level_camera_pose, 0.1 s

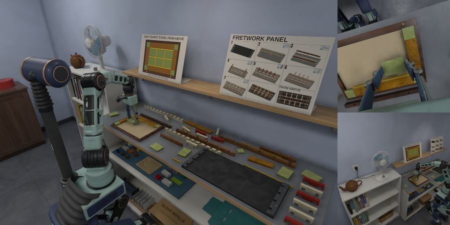R -285 662 1291, 0 100 0, -73 0 68, 69. Base. Camera 694, -2 43 90, 100 4 0
R429665573500600500427500568069 B500500500

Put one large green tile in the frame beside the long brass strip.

R429667573500600500427500568058
